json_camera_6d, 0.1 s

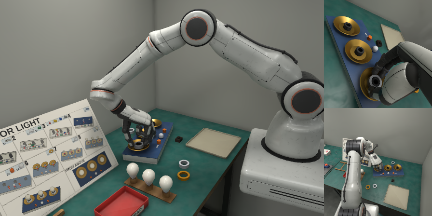R -103 148 1058, 1 92 38, 92 -16 37, 32, tips 22 38 177, 34 91 178, 8 93 178, -14 60 80, -31 59 72. Base. Camera 594, -1 -93 -37
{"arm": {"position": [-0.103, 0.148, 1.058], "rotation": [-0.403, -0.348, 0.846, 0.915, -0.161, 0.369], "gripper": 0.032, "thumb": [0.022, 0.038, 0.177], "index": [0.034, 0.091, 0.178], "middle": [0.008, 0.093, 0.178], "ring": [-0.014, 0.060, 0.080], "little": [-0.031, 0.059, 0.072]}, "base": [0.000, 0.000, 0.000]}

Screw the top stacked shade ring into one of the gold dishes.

{"arm": {"position": [-0.101, 0.148, 1.057], "rotation": [0.016, -0.377, 0.926, 1.000, -0.008, -0.020], "gripper": 0.018, "thumb": [0.024, 0.056, 0.172], "index": [0.032, 0.082, 0.175], "middle": [0.008, 0.083, 0.175], "ring": [-0.015, 0.061, 0.079], "little": [-0.030, 0.059, 0.072]}, "base": [0.000, 0.000, 0.000]}
